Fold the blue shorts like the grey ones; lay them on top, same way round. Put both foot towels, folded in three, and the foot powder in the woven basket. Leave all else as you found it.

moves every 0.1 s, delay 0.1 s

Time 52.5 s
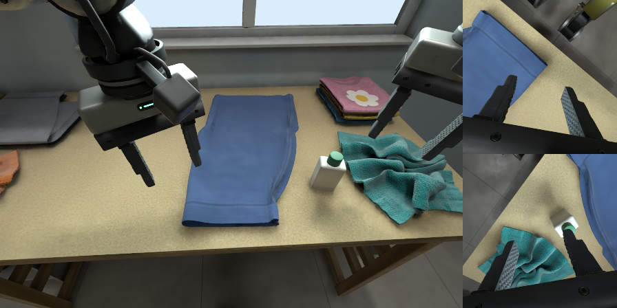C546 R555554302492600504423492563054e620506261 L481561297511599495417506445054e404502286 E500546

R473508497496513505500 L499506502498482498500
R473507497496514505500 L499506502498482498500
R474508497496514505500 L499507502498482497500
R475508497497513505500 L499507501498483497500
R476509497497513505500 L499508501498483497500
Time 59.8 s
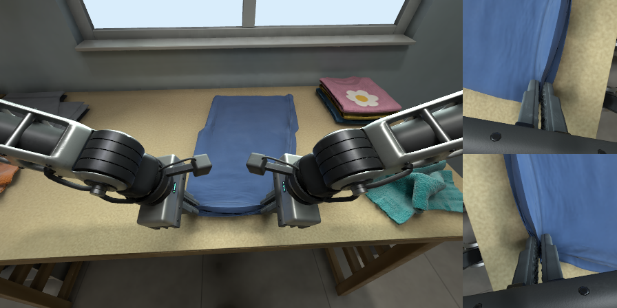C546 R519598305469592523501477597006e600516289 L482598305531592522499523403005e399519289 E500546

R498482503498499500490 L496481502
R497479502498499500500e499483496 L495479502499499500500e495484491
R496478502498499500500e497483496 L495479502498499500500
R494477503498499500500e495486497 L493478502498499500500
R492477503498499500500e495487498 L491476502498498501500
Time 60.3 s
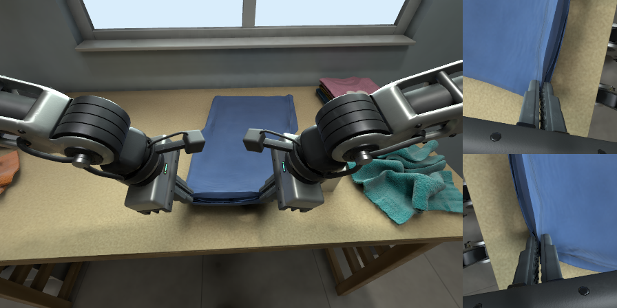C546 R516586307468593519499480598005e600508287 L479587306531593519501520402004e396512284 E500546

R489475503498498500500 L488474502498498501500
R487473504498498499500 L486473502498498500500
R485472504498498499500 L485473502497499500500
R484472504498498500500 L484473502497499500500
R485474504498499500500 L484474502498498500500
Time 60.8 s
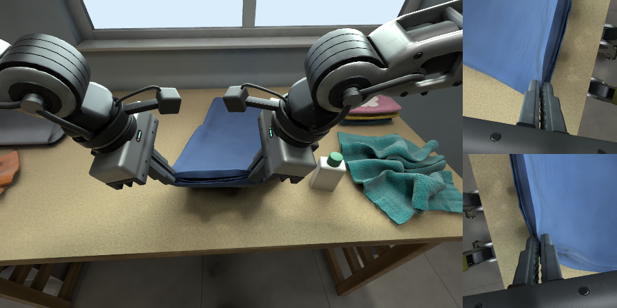C546 R508572309468594514496484599005e595502288 L472572308531594516504516401004e389509275 E500546

R486477503498499500500 L485477502498498500500
R488481502 L488481501
R492485502499499500500 L491485501499499501500
R496492501499499500500 L495491501
R499497501
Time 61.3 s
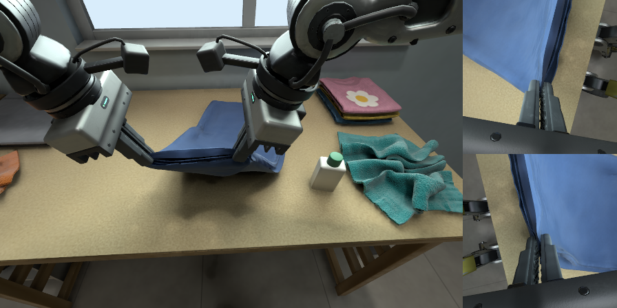C546 R504564310468594512495486599005e591499289 L467564308530594515506514401004e385508269 E500546

R500500500
hold
hold
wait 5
R500495499 L499494499499500500500
R500488497499500500500 L499488498
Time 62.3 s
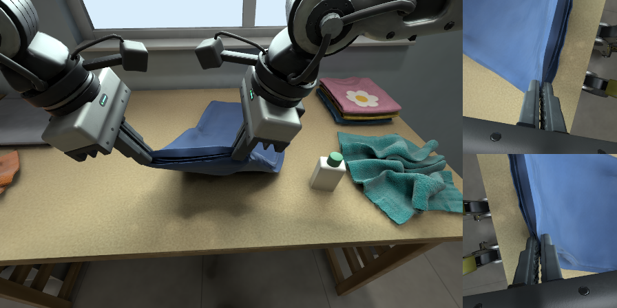C546 R504564310468594511494486599005e591499289 L467564308530594515506514401004e385508269 E500546

R501483496498501499500e500491494 L500483497499501500500
R501480495 L500480496498501500500e502491496
R500477495498501500500 L500477496498501500500
R501476495498501500500 L500476496498501501500
R501475494498501500500 L500475496497501501500
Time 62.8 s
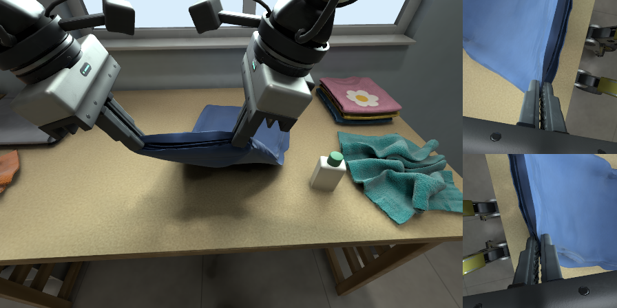C546 R504551307468595509496490599005e591494286 L467551306530595511504510401004e386504268 E500546

R500474494498501500500 L499475496497501500500
R500474494498501500500 L499475495498501500500
R501476494497501499500 L500476495498502500500
R501478495 L500478496
R501480496498501500500 L500480497498501500500e504490498
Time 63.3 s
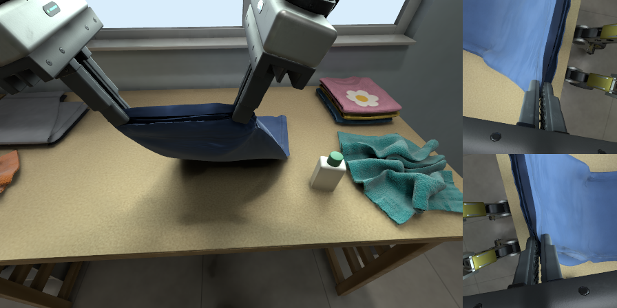C546 R504540305469595506498493600005e591491283 L467540304531595507501507400004e387500267 E500546

R500484496 L500484497
R500487497499501500500 L500487498
R500493498 L499493499
hold
hold
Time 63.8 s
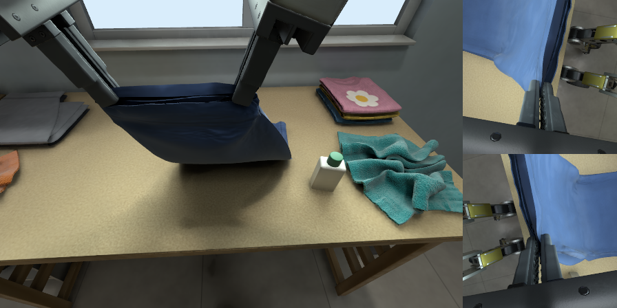C546 R504534303469595505499495600005e591489282 L467534303531595506501506400004e388498266 E500546

L500500500
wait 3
R497500497 L496500497
R493500494 L492500494
R490499492e491493499 L489500491
R488499490e490492499 L487499490
R487499489500499500500e489493500 L486499489499499501500
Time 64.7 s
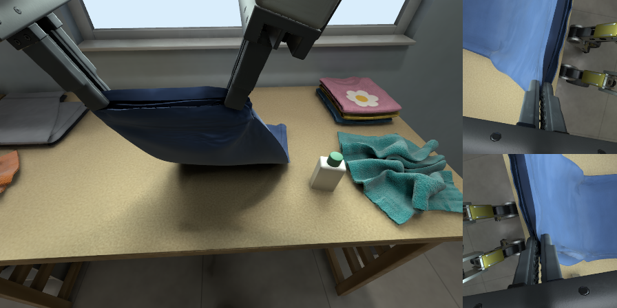C546 R501534301469595505499494600005e587487282 L464534300531595506501506400004e385500263 E500546

R486500489 L485500489
R487500489 L486500489
R488499490 L487500489500500500500
R490499492 L489500491
R492499494 L492500493
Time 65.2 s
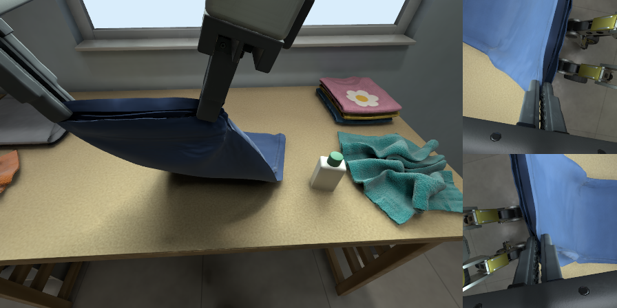C546 R493534295469595505498494600005e582484282 L456534295531595506502506400004e380505257 E500546

R496500496 L496500496
hold
R501500500499499500500
hold
hold
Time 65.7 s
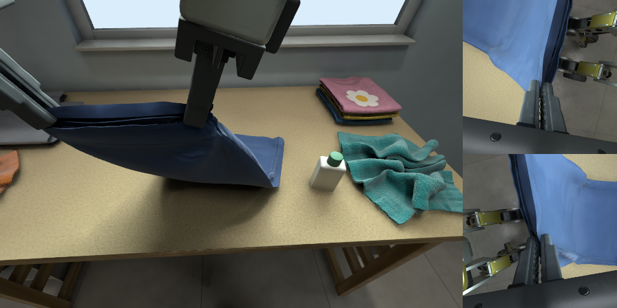C546 R492534294468595504498495600005e581484283 L455534293531595506502505400004e379506256 E500546

R500499500 L499499500
hold
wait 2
R501503504500502499500 L500503506500501500500
R502506509500503499500 L501506513499503500500
R502509514500505500500 L502509518499504500500
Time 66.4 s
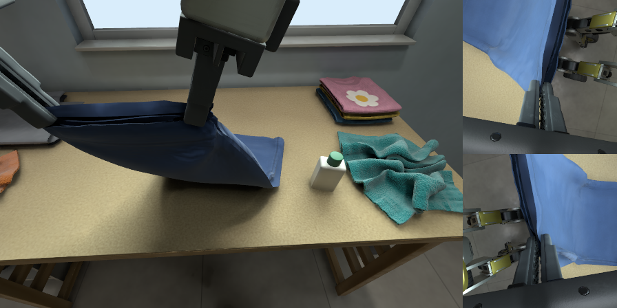C546 R492535295469595505499495600005e580484283 L455535295531595505501505400004e380506258 E500546

R502509516499506500500 L502510521500505501500
R502510517499506500500 L502511523500506501500e507496513
R503512519499506500500 L502512525499506500500
R503513520499506500500 L503513527499506500500
R503513522500505500500 L503513528500505500500
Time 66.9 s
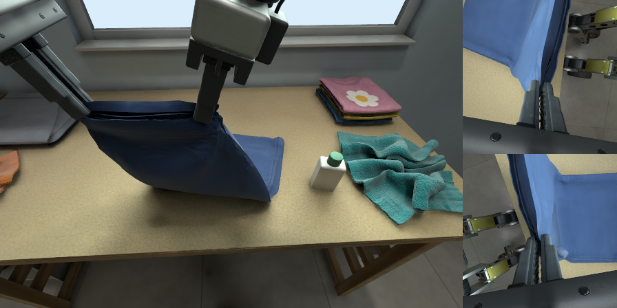C546 R493542306469595506511497599005e580487286 L457542309531595500489503401004e384505266 E500546

R503514522500504500500 L503514529500504500500
R503513523500503500500e498506505 L503514529500503500500
R504514525 L503514529
R504514527 L503514530e512499516
R505516530501500500500 L504516532501500500500
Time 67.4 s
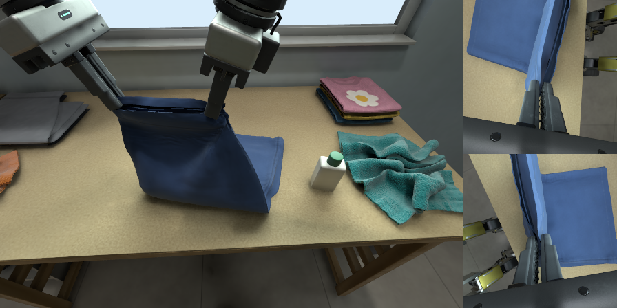C546 R495548317470595507515497599005e579492290 L459548323531595498485503401004e391506275 E500546

R505517533 L505517533
R505518535 L505517534502500500500
R505518535501500499500 L504517533
R505518533 L504518531
R505519530502500500500 L504519530
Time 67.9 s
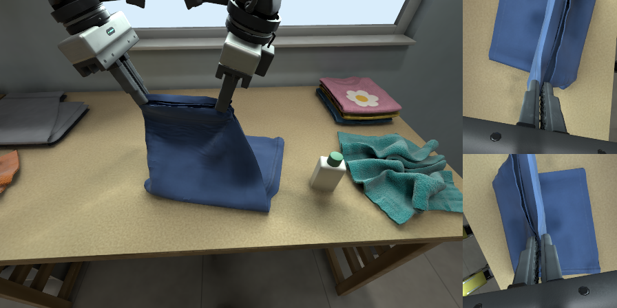C546 R498558335470595508515496599005e576501296 L461558340532595499485504401004e399509286 E500546

R505520528 L504520528502500500500
R504521526 L504521526
R504523525501501500500 L503523524
R504524524502501499500 L503524524501500500500e517510514
R504524523 L503524523502500500500
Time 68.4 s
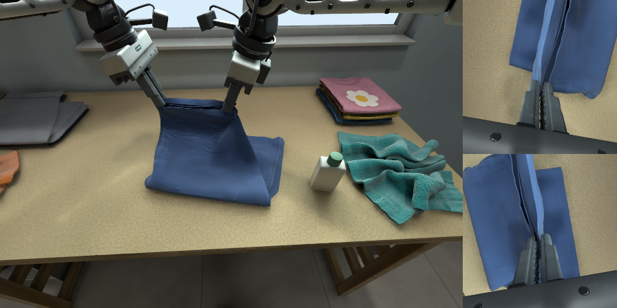C546 R500570349470595510515494599005e573510301 L464570355532595500485506401004e408515294 E500546

R503524521502500500500 L503524521
R503523519 L502524519502500500500
R503522516501500500500 L502522517
R502520514502500499500 L501520514502499500500
R502520513e491509503 L501520513
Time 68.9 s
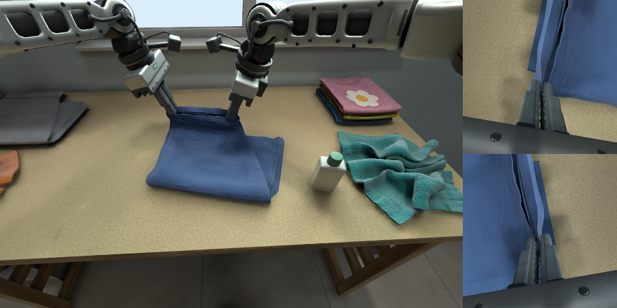C546 R501582359470595512515492599005e569519304 L465582365532595503485508402004e415522300 E500546

R502519512502500500500 L501520512502500501500
R502519511 L502519511
R502518510 L501518510502500500500
R501517509501501499500 L501516509
R501514507502501499500 L500514508502500500500
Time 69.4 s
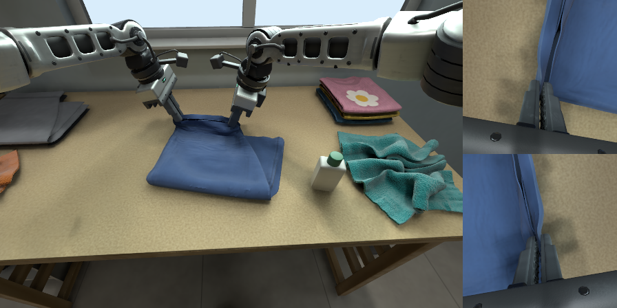C546 R502592365471594514515490598005e565525305 L466592371532594506485511402004e421529302 E500546

R502511505 L501511506
R501506503 L500506503
hold
R500500500
hold
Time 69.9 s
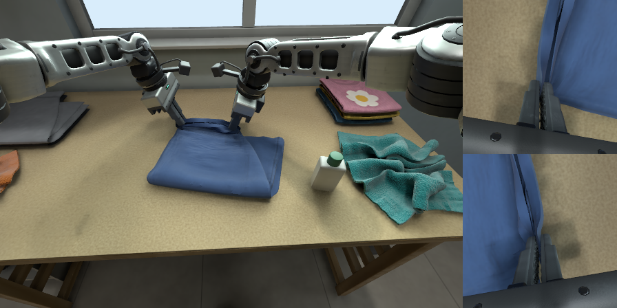C546 R503596367471594516515488598005e564527305 L466596373532594507485512402004e422531303 E500546

R500500501501500500510 L499500501500500500510
R501501504501500500507 L500500504501500500508
R501501507502500500512 L502501507502500500511
R501501510503500500500 L503501510503501500500
R501501512503500499513 L502501512504500499524
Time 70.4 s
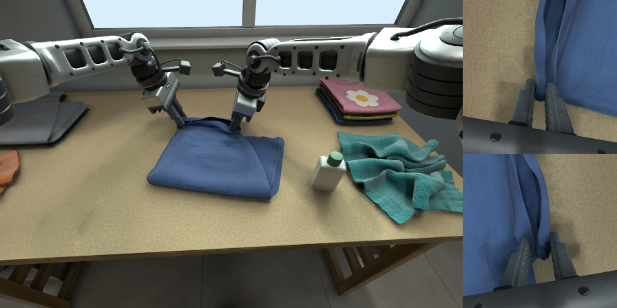C546 R503596370471594519515485598025e563527305 L467596375532594509485514402019e425532304 E500546

R501501512503500499500 L502501512504500499500
R501500510504499499500 L502500510503500500500
R501497509504500500500 L502497509503500500500
R501494508504500500505 L501494508504500499505
R500489507504500500500 L501489507504500499500
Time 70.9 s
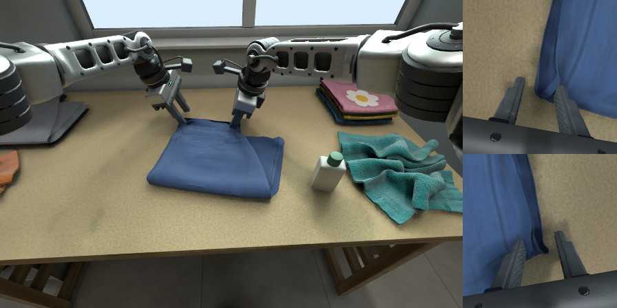C546 R504595375472593525515479597043e561528306 L467595381534593515485521403043e427533304 E500546

R501486506504500499500 L501485507504500500500
R502484505503500499500 L501484505503500500500
R502484503502500500505 L500484503502500500505
R502484499501500500500 L499485499
R503485493500500500503 L498486494
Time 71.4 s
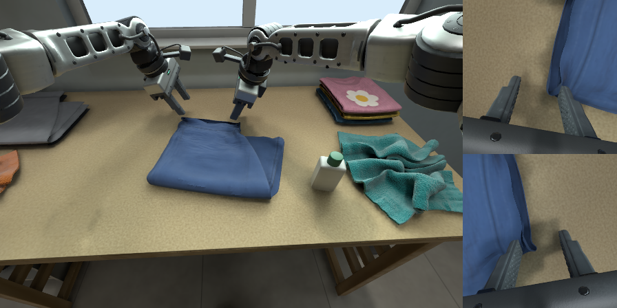C546 R505587377473592529514474596048e563523305 L468587383534592519485525404048e426529304 E500546

R505486486499500499500 L495485487
R507486480498500499503 L494485481499500501505
R508485474498501499500 L493485476498500502500e476481488
R510484469498501499500 L491485472498500502503e474478485
R511484464497500498500 L489484468498499502500e472481483
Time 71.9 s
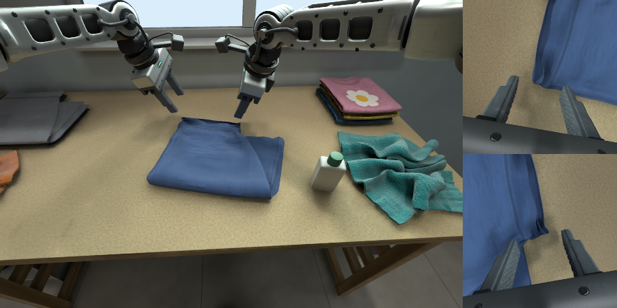C546 R508579366475593527515476596054e573514302 L464579372532593518485524404056e414520298 E500546

R511485461497500498505 L489484465498499502503e472483481
R512485460497500498500 L489485463497500502500
R512485459497500498503e521478484 L488485462497500502503
R512486458496500498500e520479483 L488486462497500503500
R512486458496501498500 L488487463497500503500
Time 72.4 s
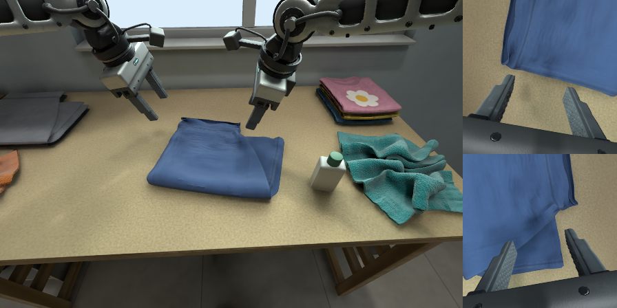C546 R515571342478595522515481597062e585502293 L457571351527595514485519403062e399512287 E500546

R512487460497501498500 L489487464497500502500
R511488462497500499506 L489488466498500502505
R509489466497500499500 L490489469498500502500
R508490470497500499500 L492491473498500502503
R507492476498500498500 L493492478498500501500
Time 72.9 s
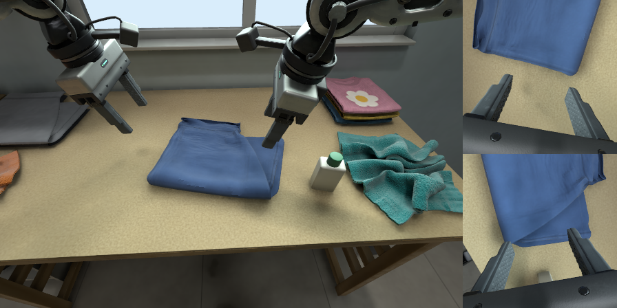C546 R520565325480596518515485598068e594497285 L452565335524596512485516402070e390510276 E500546

R506494482498500499500 L495493483498500501500
R503497490 L497496491
R501499496499500500503
hold
hold
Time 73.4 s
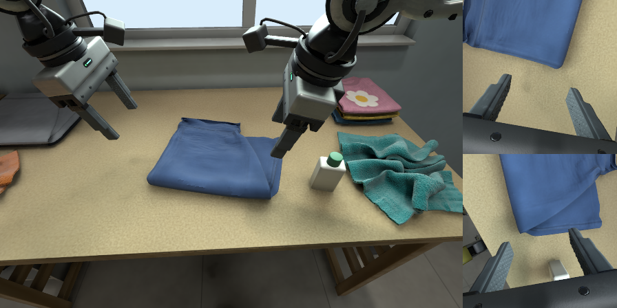C546 R521563319481597516515486598071e597496282 L451563331523597510485514402070e388509274 E500546

hold
hold
R497508499e495498502 L504508497
R494517497501500499497 L508517495501499501497
R492524496 L510524493e502501503
R490528495500500499496 L512528491501500501500
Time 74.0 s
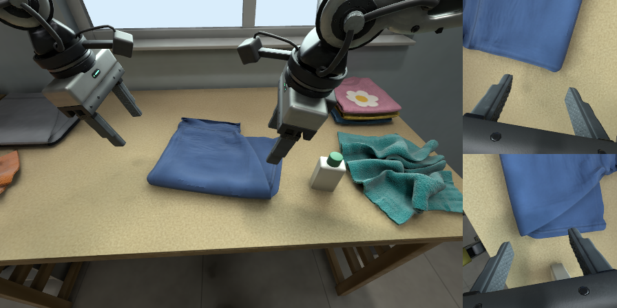C546 R519571318482597517515485598066e594495285 L454571328522597511485515402067e388510275 E500546

R489531495500500499500 L514531490
R488532494501500499500 L514532490501500501497
R490532494 L513532491
R491530495500500499497 L512530492500500501500
R493527497e483507511 L509527494500500501500
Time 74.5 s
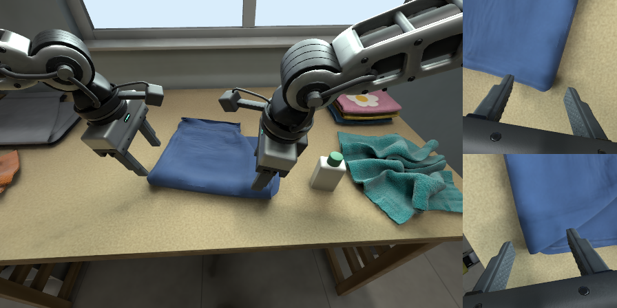C546 R514586316484597517515485598063e585500292 L460586324520597512485515402064e391514280 E500546

R495523498 L505523496
R498518498 L502518498
R500515499 L501515499e503503504
R500513500 L500513500
R500512500 L500511500
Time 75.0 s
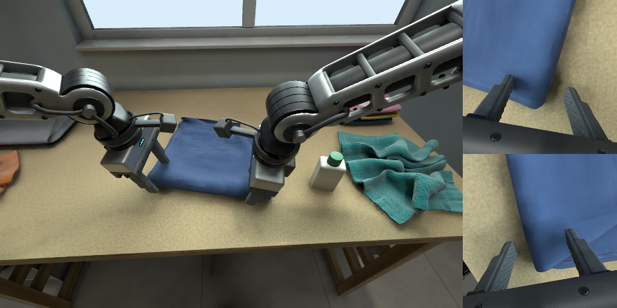C546 R512596315484597517515485598063e581504296 L462596323520597512485516402064e393516283 E500546

R500510500 L500510500
R500508500 L500509500
R500507500 L500507500
R500506500 L500506500
R500505500500500499500 L500504501
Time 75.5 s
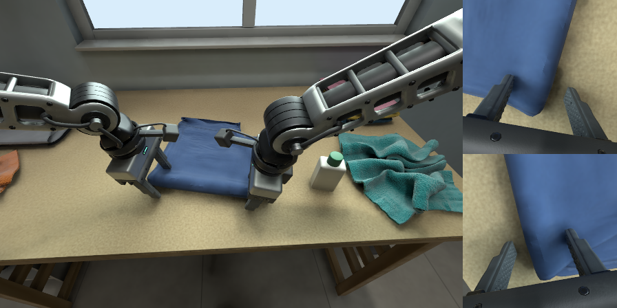C546 R512600315485597518515485598063e580506297 L462600323520597512485515402064e393518284 E500546

R500503500 L499503500
R500502500 L499503500
hold
hold
R500502502501501500494 L500503502501500500492
R501502503503501500487 L500503503503500500485
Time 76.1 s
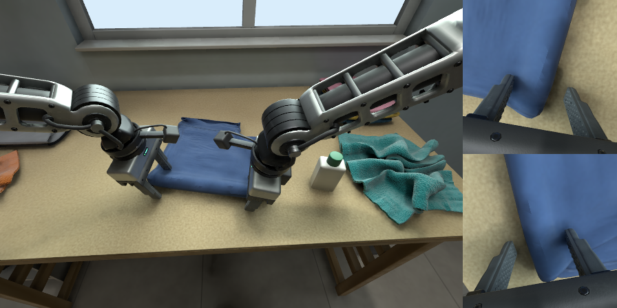C546 R512601315485597519515484597050e579507298 L462601323520597513485516403049e393519284 E500546

R501501505504500500500 L500502505504500499500
R501501506504500500492 L500502505504500499492
R501502507505500499500 L501502507505500499500
R500501505505500499492 L501501506505500499494
R501502506505500499500 L501502507506500499500
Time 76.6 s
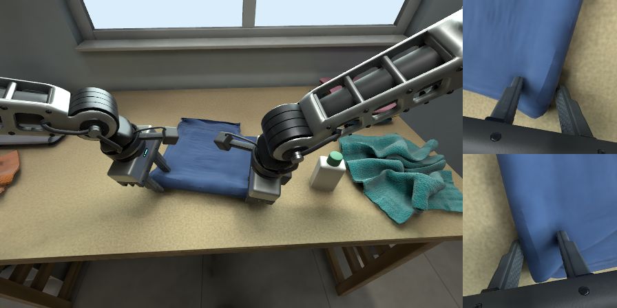C546 R513601317486596525515477596035e579506298 L462600325521596519485523404036e392519283 E500546

R501501506505500499495e500502501 L501502505506500499492
R501502506506500499500e500504502 L501502507507499499500
R500502506506500499493 L500502505506500499495
R500502505506500499500 L501503506506500499500
R500501504506500500496 L501502505506500499495
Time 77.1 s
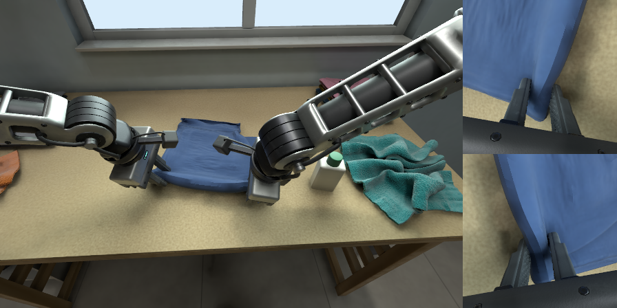C546 R513601319488593535514467593024e578507299 L463600327522593529486533407025e391520282 E500546

R501502505506500500500 L501502506506500499500
R501502505505500499494 L501502505505500499494
R501502507505501499500 L501502506505500499500
R501501506505500499494 L500501505505500499495
R501501504504500500500 L500502504504500499500
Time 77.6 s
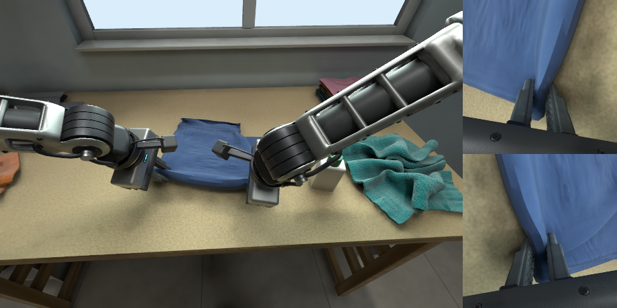C546 R513600321489589543513458590014e577508299 L463600329523590538486541410014e390522281 E500546

L500502503503500499500
R501502502501501500500
hold
R501502501500500499508
R501502501500500499490 L500502502500500500493
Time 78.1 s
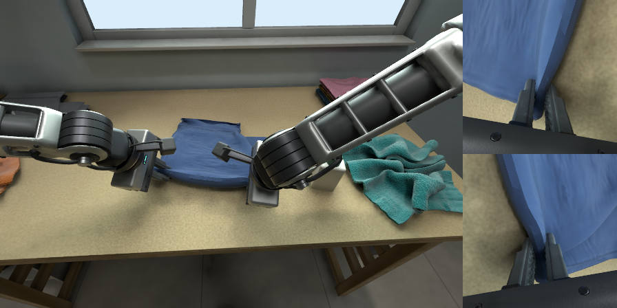C546 R513600321489588546514456589014e577508299 L463600329524589540486544411012e389522281 E500546

L500502502500500500493
R501502501499500500494
R501504501499500500500
hold
R501503501499500500495
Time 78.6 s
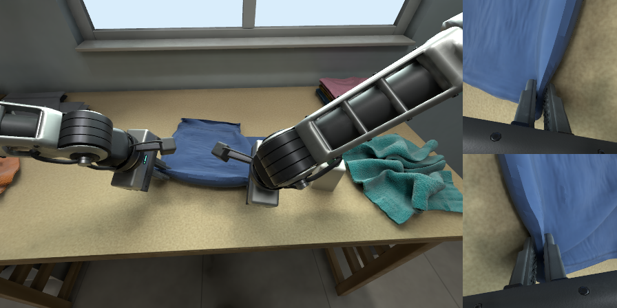C546 R513600321489588546513456589010e576508299 L463600329524588540486544411011e389522281 E500546

hold
hold
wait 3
R501498503 L500496503e502494501
R501491504 L500490505e502491500
R501485505 L500484506e502490499
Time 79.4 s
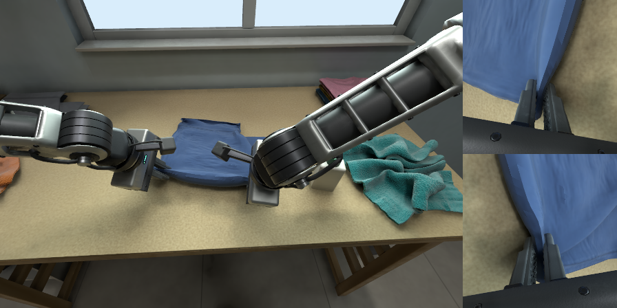C546 R513598322489589545513456589009e577506298 L463598330524589540486544411010e390520280 E500546

R501480506 L500480506
R501476507 L501476507
R501475508e503482490 L501475507
R501474510 L501473509
R501472511 L501472512
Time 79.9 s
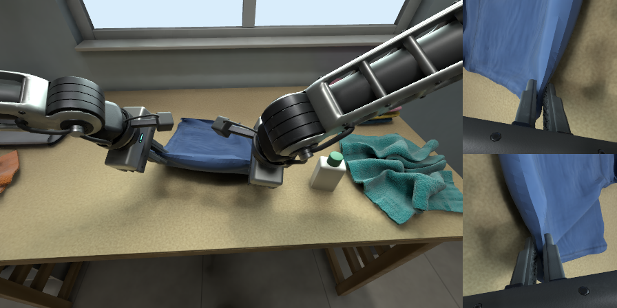C546 R514586326489589545513456589009e580498293 L463586333524589540486544411010e390515279 E500546

R502470514 L502470516
R502468517 L502468518500499500500
R502466519 L502466519e508484502
R502465519 L502465519
R502464518 L502464518
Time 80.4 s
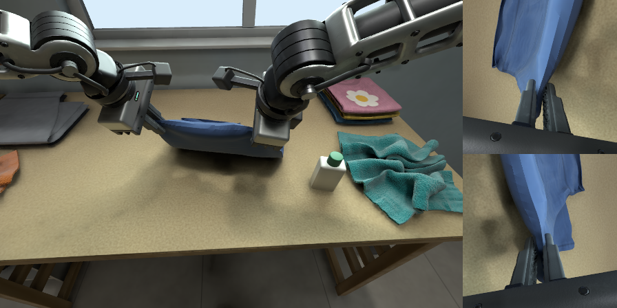C546 R515570334489589545513457589009e584492288 L464570342524589540487543411010e393507280 E500546

R502465517501499500500e503491492 L501465516501499500500
R502467515e501491493 L501467513
R502468512 L501468508
R501469510500499499500 L500469504500499501500
R501470507500498499500 L500469501500498501500
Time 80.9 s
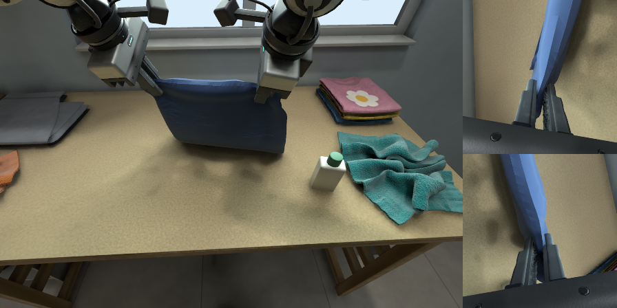C546 R516551342488589545512456589009e585488285 L465551348523589541488544411010e397502280 E500546

R500469506500498500500 L500469500500498500500
R501469506500498500500 L500469500500498500500
R500470505500497500500 L499470500500497500500
R500471504500497500500 L500471501500497500500e507486496
R500473504500497500500 L499473501501497500500
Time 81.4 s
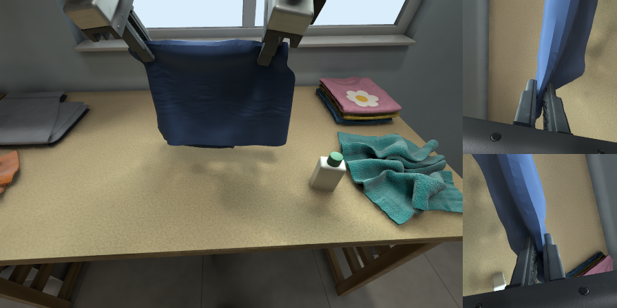C546 R516536345486589544508456590009e585486283 L465536348521589541492544410010e400496279 E500546

R500476504501497500500 L500476500501497500500
R500481503 L500481500500497500500
R500485502500499500500 L500485500
R500491501e497496498 L500491500
Re498497498
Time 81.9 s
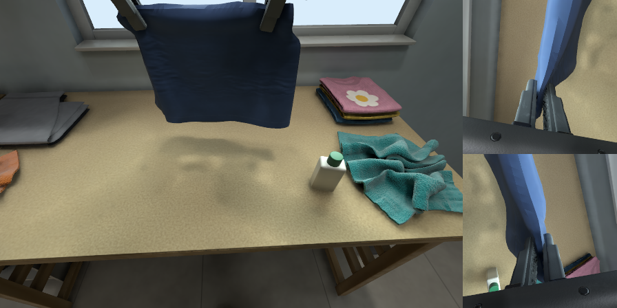C546 R516525346485589544505456590009e584484282 L465525349519588542496544410010e402492278 E500546

hold
hold
hold
hold
hold
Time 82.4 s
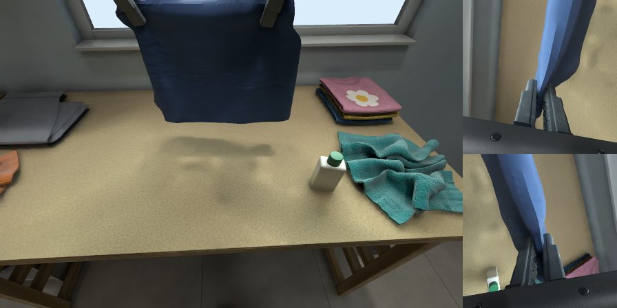C546 R516525346485589544505456590009e583484282 L465525349519588542495544410010e402492278 E500546

hold
R501499500 L499499500
R501493500e500493500 L499493500e500492499
R500484500e500484500 L500485499e500484499
R500478499e500478500 L500478499e500479500
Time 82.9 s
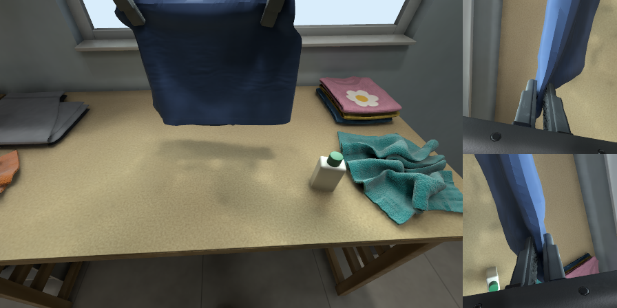C546 R516525346485589544505456590009e583484281 L465525349519589542495544410010e402492278 E500546

R500479499e500478500 L500479500e500479500
R500484500e500482500 L500484500e500482500
R500492500 L500492500
hold
hold
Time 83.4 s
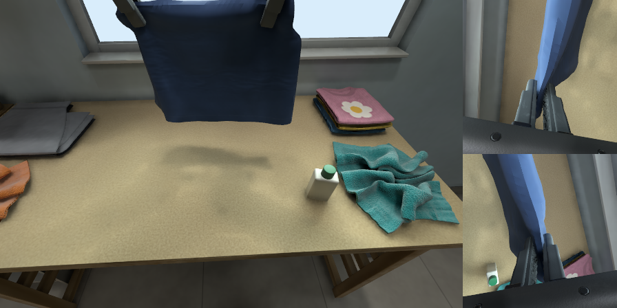C546 R516525346485588544505456590009e583484282 L465525349519588542495544410010e402492278 E500546

hold
hold
hold
B500500502
B500500506
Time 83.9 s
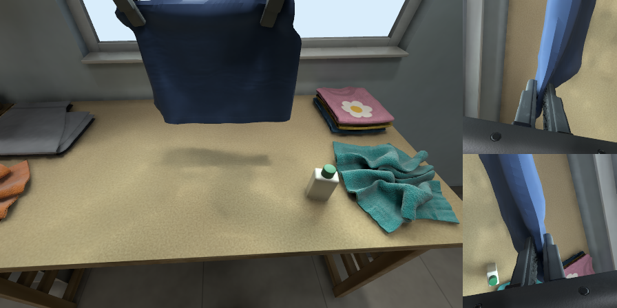C546 R516525346485589544505456590009e583484282 L465525349519588542495544410010e402492278 E500546

B500500513
B500500520
R500500500500499500500 L499499499 B500500527
B500500534
R499500500 B500500541
